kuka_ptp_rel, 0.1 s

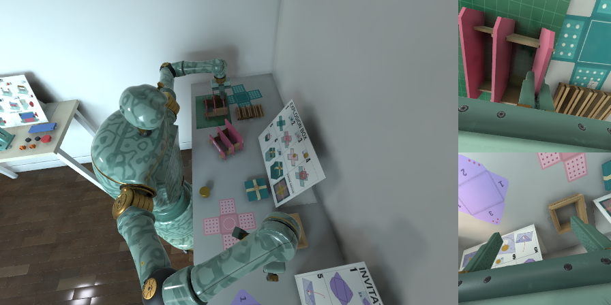R joints 133 51 -94 78 -133 144 151, 554 -364 1080, 0 0 -100, 0 100 0, 110. L joints 121 108 -103 114 125 -116 -35, 337 544 865, 0 0 -100, 99 17 0, 3. Torso joints 200. Base. Camera 493 -461 1727, -9 56 -82, 100 5 -7

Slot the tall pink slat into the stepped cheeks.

L: PTP_REL {A1 -0.02, A2 -0.05, A3 0.01, A4 -0.06, A5 0.04, A6 -0.01, A7 0.00}
L: GRIP(22.4)
